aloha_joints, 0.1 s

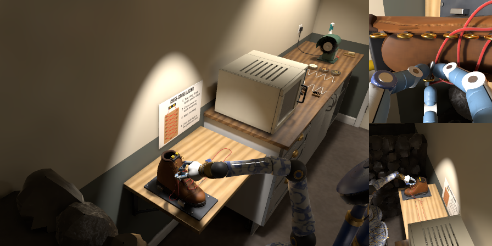R joints 40 20 69 91 -69 47 -87, 669 60 976, 81 -17 -56, -40 54 -74, 17, tips 0 -10 147, 9 6 148, -25 14 147. Torso joints 256. Base. Camera 121 1125 2038, 38 -75 -54, -87 -48 5
[0.693, 0.356, 1.213, 1.585, -1.210, 0.827, -1.521, 0.12, 0.000, -0.010, 0.147, 0.009, 0.006, 0.148, -0.025, 0.014, 0.147, 0.256, 0.000, 0.000, 0.000]

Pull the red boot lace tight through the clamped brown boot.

[0.692, 0.357, 1.211, 1.581, -1.206, 0.825, -1.506, 0.01, 0.000, -0.007, 0.144, 0.005, 0.003, 0.146, -0.025, 0.015, 0.147, 0.256, 0.000, 0.000, 0.000]
